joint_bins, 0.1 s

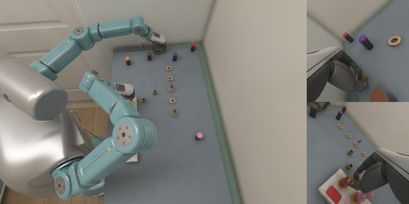R joints 143 12 -97 121 -89 95 -54, 438 -25 96, 0 0 -100, 94 -35 0, 4, tips 15 34 124, 15 62 126, 7 44 63. L joints 110 24 -87 53 84 -59 10, 758 179 31, 0 0 -100, -94 35 0, 16, tips 15 -25 125, 16 -69 126, 7 -43 74. Torso joints 147. Base. Camera 357 -404 799, 22 38 -90, 83 -55 -3

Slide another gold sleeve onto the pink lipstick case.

127 128 128 128 127 128 129 0 128 128 128 128 128 128 128 128 128 128 128 128 127 128 128 128 40 128 125 128 128 130 128 128 128 128 128 128 128 128
